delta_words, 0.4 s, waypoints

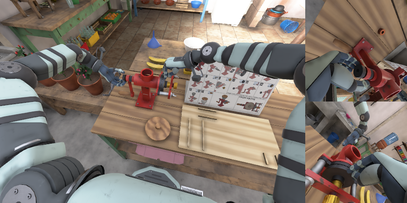R 65 386 416, -24 97 10, -89 -26 38, 0, tips 13 44 98, 23 41 105, 4 34 99, -8 34 51. L -149 433 461, 98 -1 -21, 1 -100 8, 44, tips 13 -11 104, 18 -67 105, 3 -68 105, -11 -68 102. Base. Camera 607, 0 82 58, 100 0 0

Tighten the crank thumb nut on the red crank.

R left 1 down 8 tipaway 0 open 1t493496502i502504500m500507504r500500500 L down 3 cw 1 close 1t500499500i500501500m500501500r500501500 B500500500
